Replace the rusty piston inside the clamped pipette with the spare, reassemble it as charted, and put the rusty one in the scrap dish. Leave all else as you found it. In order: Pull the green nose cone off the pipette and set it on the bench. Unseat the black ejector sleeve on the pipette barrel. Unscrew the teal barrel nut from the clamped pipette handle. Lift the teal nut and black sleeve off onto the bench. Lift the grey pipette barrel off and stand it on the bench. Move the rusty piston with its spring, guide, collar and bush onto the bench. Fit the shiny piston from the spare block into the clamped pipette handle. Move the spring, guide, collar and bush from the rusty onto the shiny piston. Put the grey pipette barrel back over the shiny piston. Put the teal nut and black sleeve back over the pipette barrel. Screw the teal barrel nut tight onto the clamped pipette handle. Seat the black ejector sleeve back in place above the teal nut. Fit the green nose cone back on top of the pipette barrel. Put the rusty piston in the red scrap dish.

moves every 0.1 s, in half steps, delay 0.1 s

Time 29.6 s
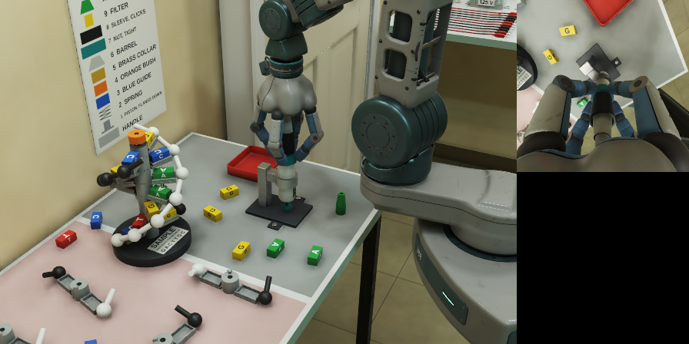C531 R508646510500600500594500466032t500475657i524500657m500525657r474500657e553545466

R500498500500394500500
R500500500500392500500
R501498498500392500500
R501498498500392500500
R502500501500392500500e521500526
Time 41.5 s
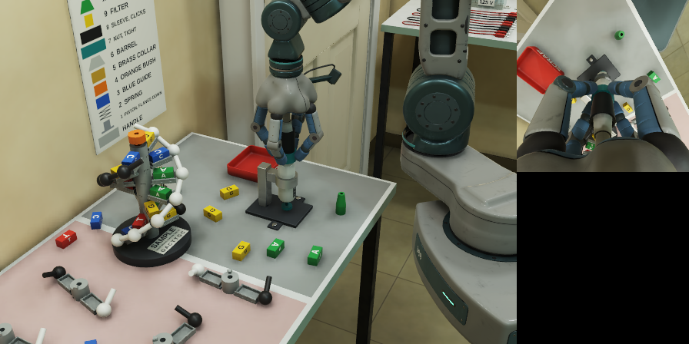C531 R508645510500600500468500405032t500475657i525500657m500526657r474500657e568545491

R499498502500392500500i473498485r527498486
R500498500500392500500i473498485r527498486
R500498500500392500500i473498485r527498486
R500498500500392500500i473498485r527498486
R500498500500400500500i473498485r527498486
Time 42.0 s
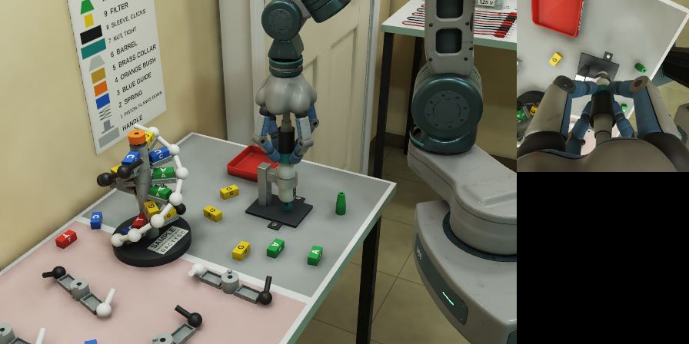C531 R508645510500600500563500422032t500475657i525500657m500526657r474500657e568545493

R500498500500420500500i473498485r527498486e507502512
R500498500500446500500i473498486r527498486
R501498498499474502500i473498485r527498486
Ri473498486r527498486
Ri473498485r527498486
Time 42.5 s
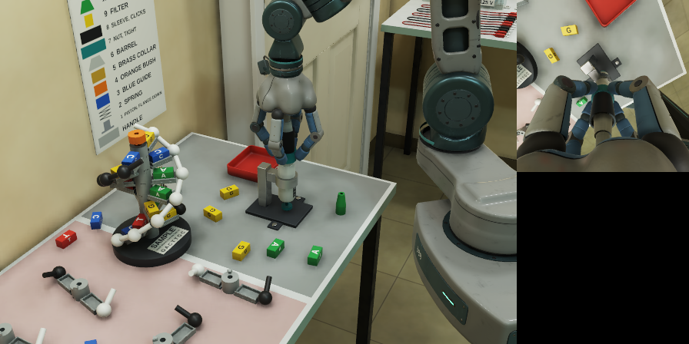C531 R508645510500600500593500464032t500475657i525500657m500526657r474500657e569545495

Ri473498485r527498486
Rt500511495i483499492m500483492r517499492
Rt500502499i497500499m500497499r503500499
R500500500t500498500i502500500m500502500r498500500
Rt500497500i503500500m500504500r496500500
Rt500493500i507500500m500507500r493500500
Rt500493500i508500500m500507500
Rt500496500i505500500m500504500r497500500
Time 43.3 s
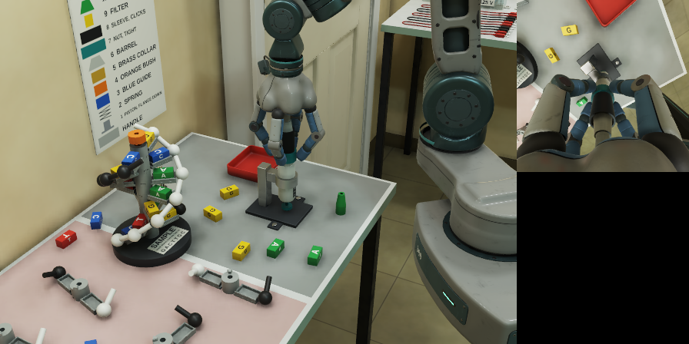C531 R508645510500600500593500464041t500470658i529500658m500530658r469500657e569545495

Rm500501500
hold
R500498500
R500498500500516500500
R500498500500556500500
R500500500500592500500
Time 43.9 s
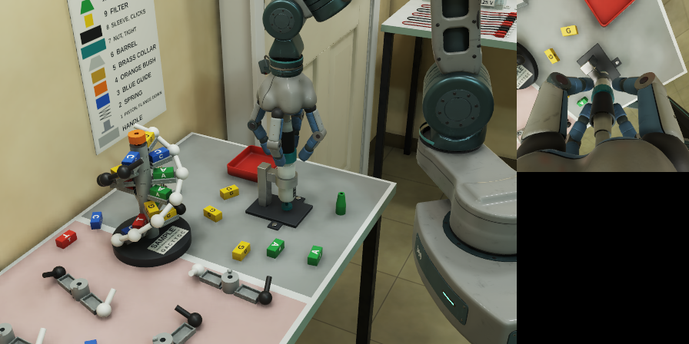C531 R508645510500600500592500460049t500466658i534500658m500534658r466500658e570545495

R500500500500606500500
R500500500500608500500
R501500498500608500500
R500500500500608500500
R500500500498608499500e496500499
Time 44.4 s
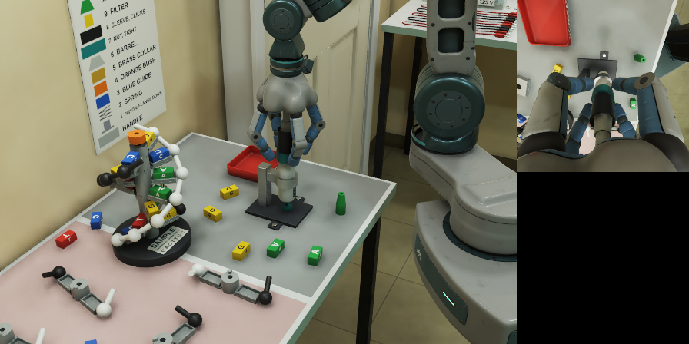C531 R508645510499600500523500403049t500466658i534500658m500534658r466500658e569545493

R500500500498608499500
R500500500500608500500
R498500499500608500500
R498500499500608500500
R500500500500608500500
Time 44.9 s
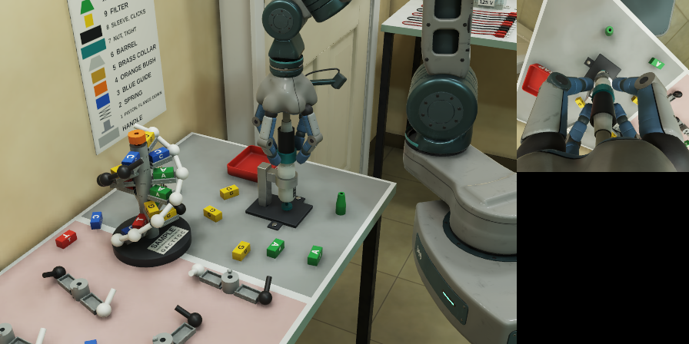C531 R508645510500600500430500429049t500466658i534500658m500534658r466500658e568545492

R500500500500608500500
R500500500498606499500e496500495
R500500500498606499500
R502500501500608500500
R500500500500608500500
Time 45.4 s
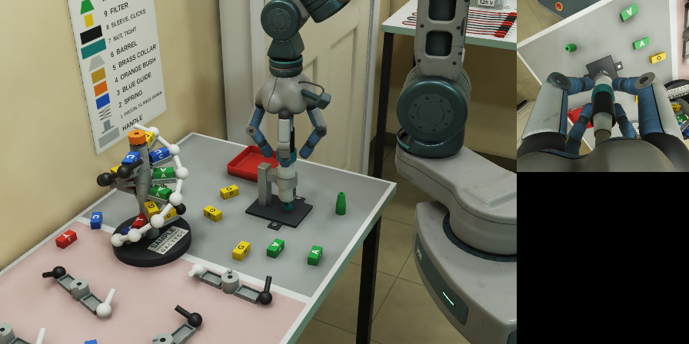C531 R508645510500600500402500520049t500466658i534500658m500534658r466500658e567545489

R500500500500608500500
R500500500500608500500
R501500498500608500500
R501500498500608500500e494500487
R500500500500608500500
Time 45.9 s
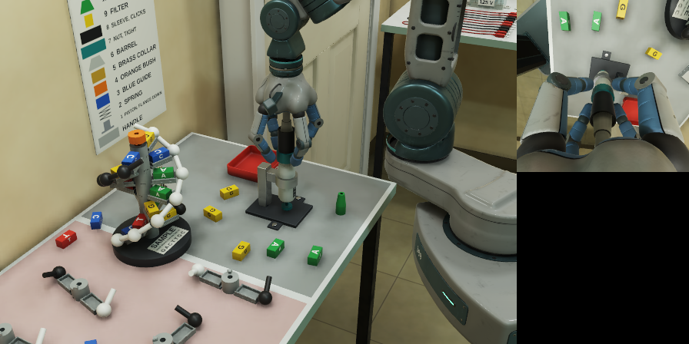C531 R508645510500600500464500593049t500466658i534500658m500534658r466500658e565545484

R499500502500606500500
R498500499500606500500
R501500498500608500500
R500500500500608500500e492502480
R500500500500608500500
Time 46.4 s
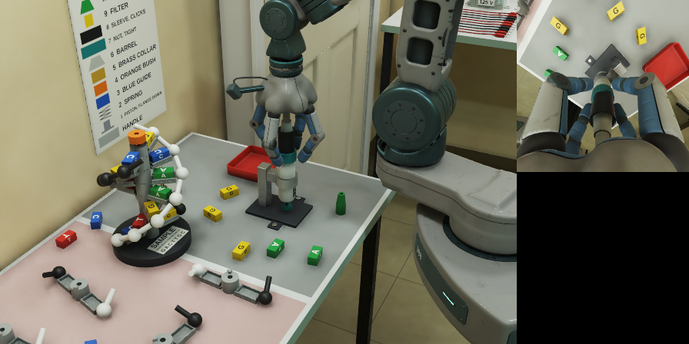C531 R508645510500600500559500581049t500466658i534500658m500534658r466500658e562545479

R500500500501608498500
R500500500501606498500
R498500499500606500500e486498481
R500500500502608501500
R500500500500592500500e478500471
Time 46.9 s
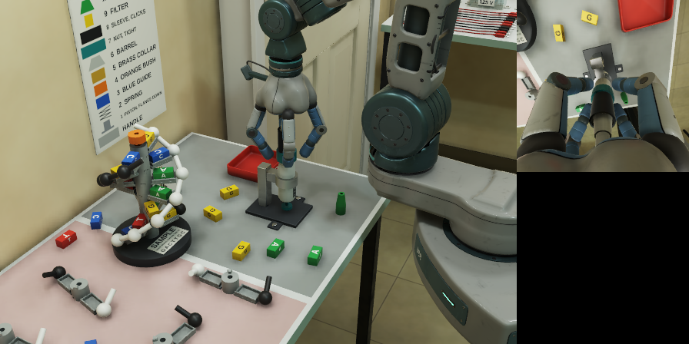C531 R508645510500600500600500494049t500466658i534500658m500534658r466500658e559545473

R499500497500550500500
R500500500
hold
hold
Rt500505500i494500500m500495500r505500500
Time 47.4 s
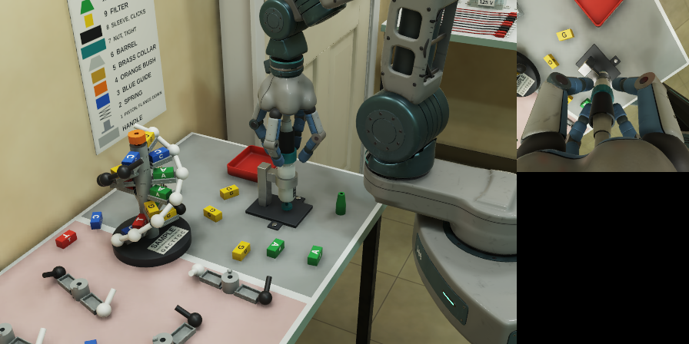C531 R508645510500600500588500453049t500466658i534500658m500534658r466500658e556545470

hold
Rt500505500i494500500m500495500r505500500
Rt500505500i494500500m500495500r505500500
Rt500505500i494500500m500495500r505500500
Rt500501500i499500500m500494500r501500500
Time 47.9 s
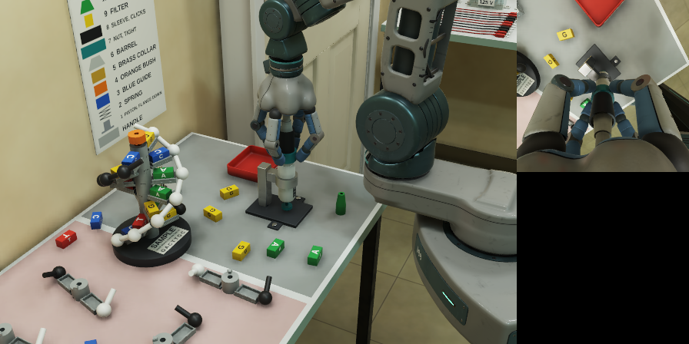C531 R508645510500600500589500454038t500472658i528500658m500529658r471500658e556545470

Rt500506497i491500496m500491496r509500496
Rt500513494i480500490m500481491r519500491
Rt500519490i472500484m500473484r528500485
Rt500518491i473500485m500473486
R500498500500492500500m500474486
R500498500500472500500t500517492i474500486e494498494
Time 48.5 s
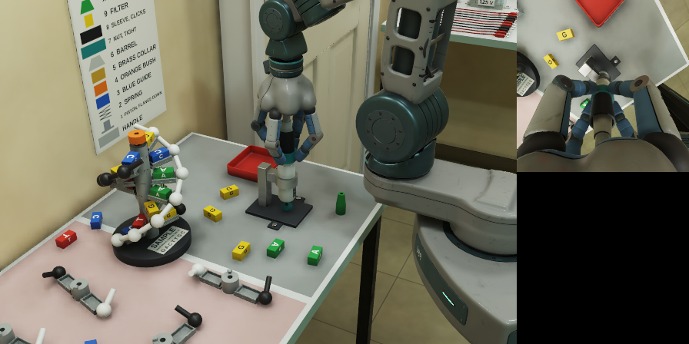C531 R508645510500600500589500454033t500474657i525500657m500526657r473500657e556545470

R500498500500446500500
R501498498500420500500
R500496500500400500500
R501496498500392500500
R501496498500392500500e524502525
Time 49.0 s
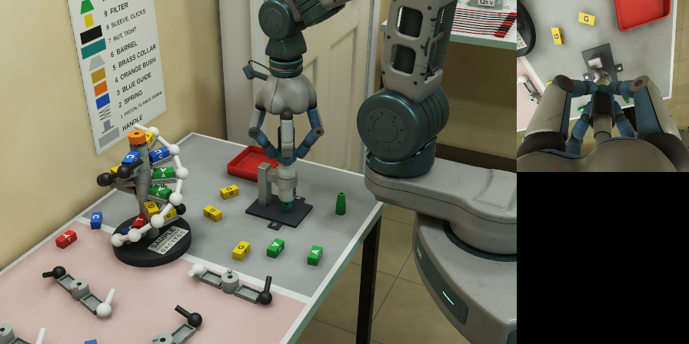C531 R508645510500600500600500509033t500474657i525500657m500526657r473500657e557545471

R501496498500392500500
R502496501500392500500
R502496501500392500500
R502496501500392500500e518498527
R502496501500394500500
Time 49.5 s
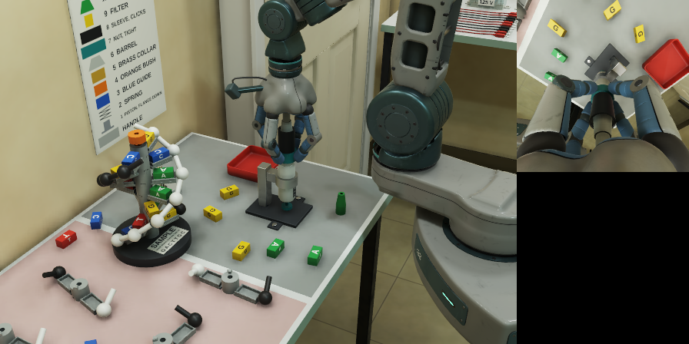C531 R507645510500600500546499589033t500474657i525500657m500526657r473500657e561545477

R502496501500394500500
R502496501498392499500
R502496501498392499500
R502496501500392500500
R502494501500392500500
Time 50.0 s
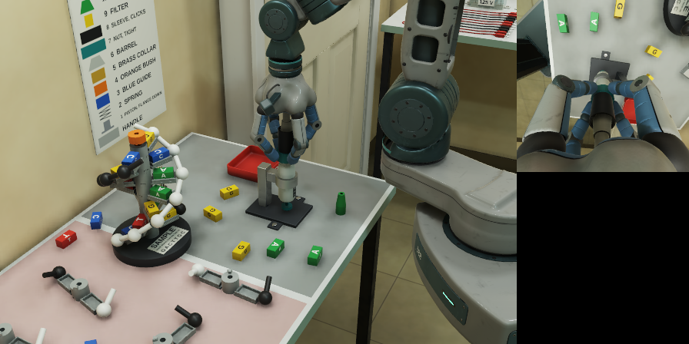C531 R507645510501600500450500587033t500474657i525500657m500526657r473500657e564545483

R501494503500392500500
R501496503500394500500
R501494503500394500500
R501494503500392500500
R501494503500392500500
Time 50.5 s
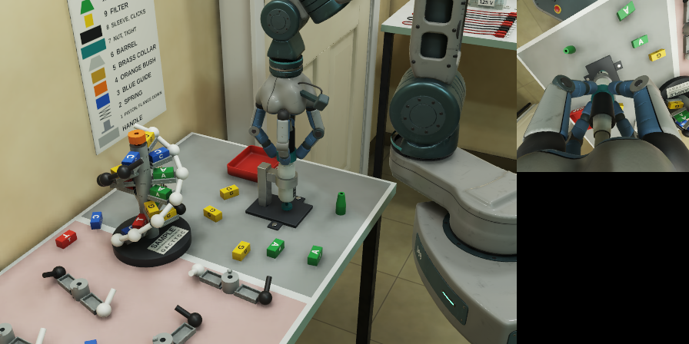C531 R508645510500600500400500505033t500474657i525500657m500526657r473500657e567545487

R499494502500392500500
R499494502500392500500
R499494502500392500500
R499494502500394500500
R499494502500394500500
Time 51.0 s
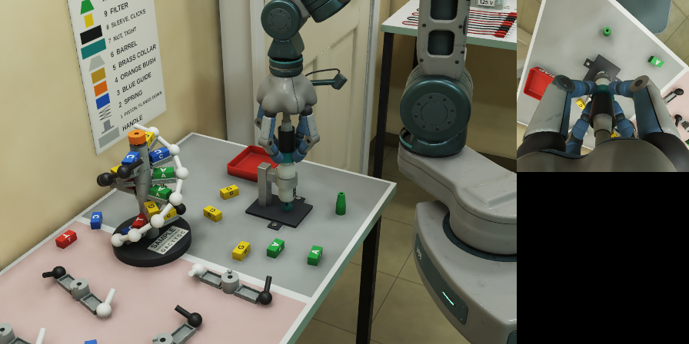C531 R508645510500600500442500418033t500474657i525500657m500526657r473500657e568545491

R499494502500392500500
R500494500501392503500
R500492500501392503500
R500492500500392500500
R498494499501392498500
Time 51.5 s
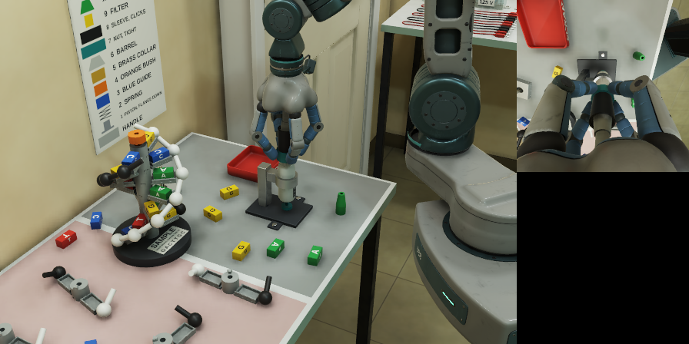C531 R508645510500600500537500407033t500474657i525500657m500526657r473500657e569545493

R500492500500400500500
R500492500499420502500e510502511
R501494498500446500500e510502511
R501500498500474500500
hold
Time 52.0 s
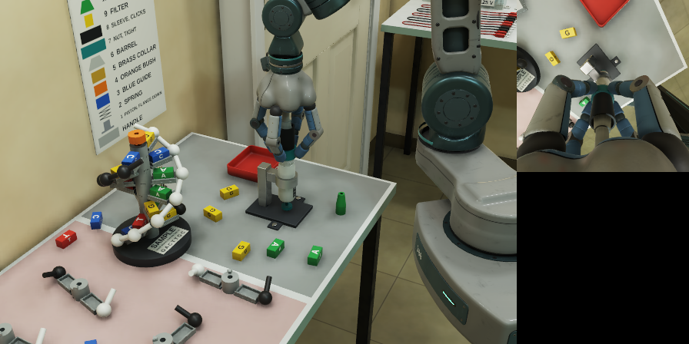C531 R508644510500600500592500461033t500474657i525500657m500526657r473500657e570545495

hold
R502480501t500516493i474499486m499473485r527499486
R500460500
R500448500
R500446500
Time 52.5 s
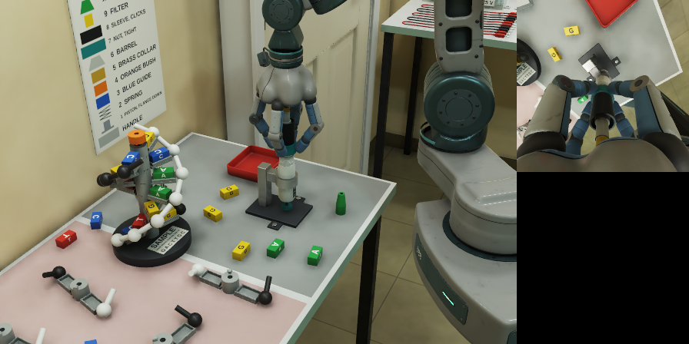C531 R508640510500600500593500464033t500474657i525500657m500526657r473500657e572545495

R500444500
R500442500
R500442500
R500444500
R500446500
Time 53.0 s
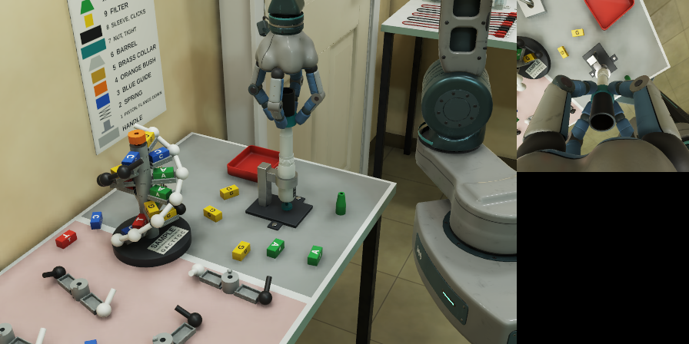C531 R508624510500600500593500464033t500474657i525500657m500526657r473500657e577545493

R502450501501504498500
R516460508500516500500
R536474519500534500500
R563492535500554500500e550502500
R581510544500568500500
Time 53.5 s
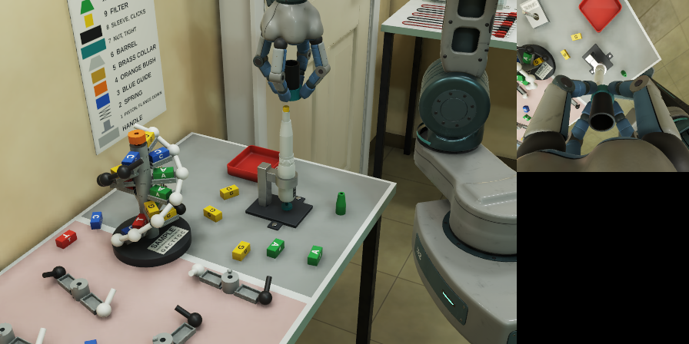C531 R511613512500600500588500453033t500474657i525500657m500526657r473500657e581545492

R587534545498576499500
R576554541498578499500
R562576533501578498500
R549590527501578498500
R534598518500580500500
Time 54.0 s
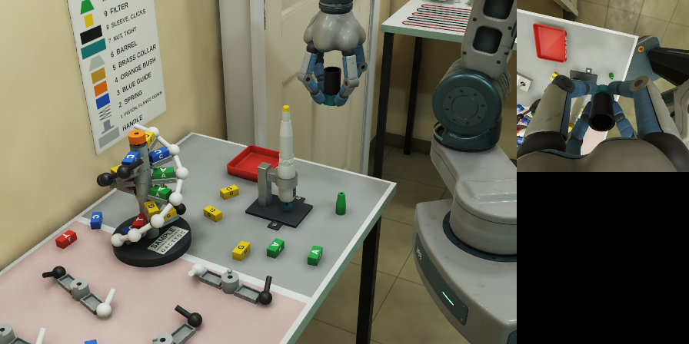C531 R531624523500600500538500407033t500474657i525500657m500526657r473500657e594545489

R523604513500580500500
R514606507500578500500e465496525
R507606504503578499500e456498541
R503606502503578499500e450504551
R500604500502576501500e445514555
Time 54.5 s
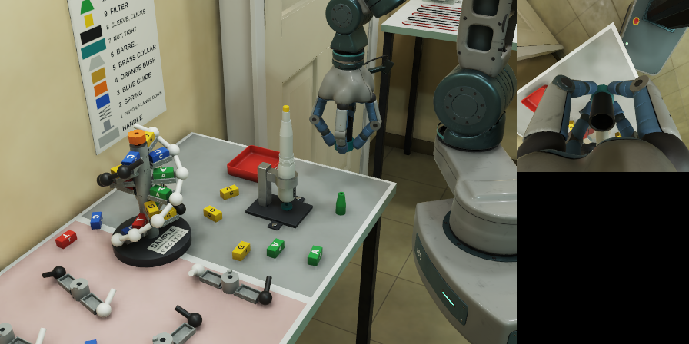C531 R537652527500600500466500406033t500474657i525500657m500526657r473500657e587545495

R500594500501560503500i474499487m499473486r527499486e447522549
R500580500501542503500i474499487m499473485r527499486e453526539
R498558499502522501500i474499487m499473485r527499486e467524524
R498536499i474499486m499473485r527499486
R498516499500500500500i474499486m499473485r527499486
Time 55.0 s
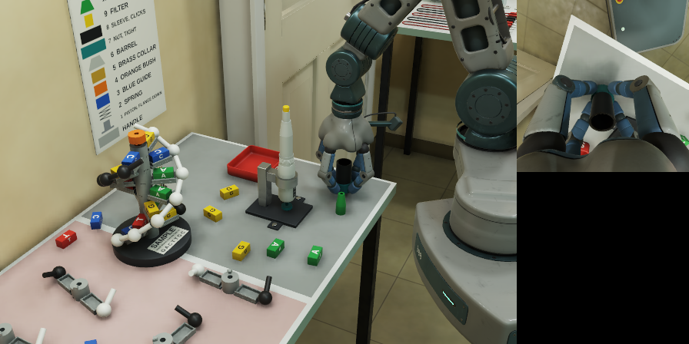C531 R538675527500600500426500433033t500474657i525500657m500526657r473500657e573550506

Ri474499486m499473485r527499486
Ri474499486m499473485r527499486
Ri474499487m499473486r527499486
R500502500i474499487m499473486r527499486
R500504500i474499486m499473485r527499486
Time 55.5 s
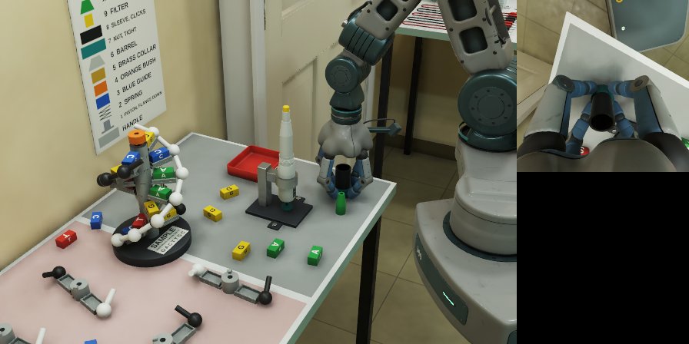C531 R538677526500600500426500433033t500474657i525500657m500526657r473500657e572551507

R500500500i474499486m499473485r527499486
Ri474499487m499473485r527499486
Ri474498487m499473485r527498486
Ri474498487m499473485r527498486
Ri474498486m498473485r527498486
Ri474498486m498473485r527498486
Rt500514494i477498488m499476487r525499488
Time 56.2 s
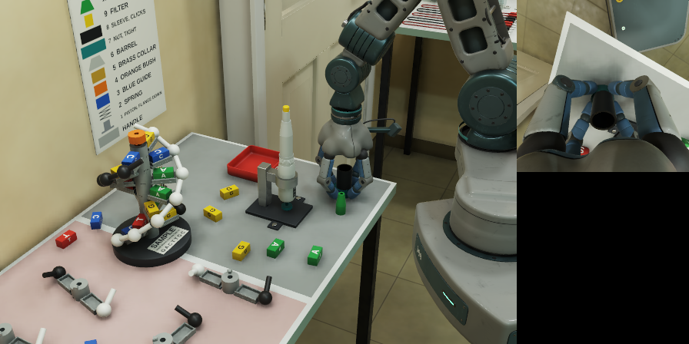C531 R538677527500600500426500433032t500474657i525500657m500526657r473500657e572551507

Rt500507497i489499495m499489495r512499495
R500498500t500499500i501500500m500501500r499500500
Rt500497500i503500500m500502500r497500500
Rt500496500i504500500m500504500r496500500
Rt500493500i508500500m500507500r494500500
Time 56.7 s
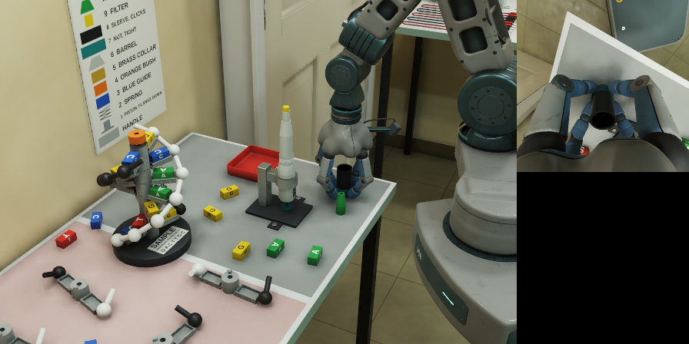C531 R538677527500600500426500433037t500472657i527500658m500528657r471500657e572551507

hold
Rt500497500i504500500m500504500r497500500
hold
hold
hold
R500484500
